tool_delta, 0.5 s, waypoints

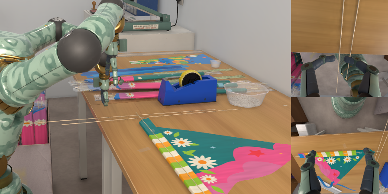R -81 316 1084, 0 100 0, -29 0 96, 83, tips 0 -49 96, 0 49 97. L -127 506 1388, 0 100 0, 27 0 -96, 13, tips 0 12 84, 0 -12 85. Camera 1271, 1 32 95, 100 -3 0

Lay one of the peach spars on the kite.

L500502552499501500499t500500499i500500500
